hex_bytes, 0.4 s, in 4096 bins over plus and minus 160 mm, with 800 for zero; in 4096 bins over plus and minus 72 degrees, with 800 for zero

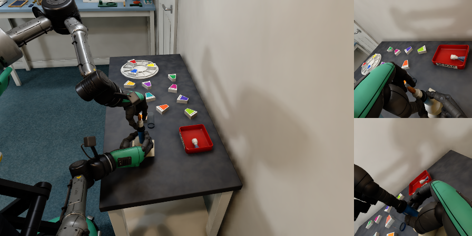R -98 530 529, 17 14 98, 98 5 -17, 16, tips 15 30 124, 23 60 126, 5 62 126, -10 43 55, -22 42 51. L -101 478 541, 14 99 0, -45 6 -89, 17, tips 15 -24 124, 15 -69 126, 6 -43 74, -10 -40 66, -22 -39 59. Camera 1409, 3 65 76, 100 -4 0

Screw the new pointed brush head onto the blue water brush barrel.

8008007FF800800800FD08008008008008008008008008008008008008008008007E78217F38507EB55ED2A800800800800800800800800800800800800800800800
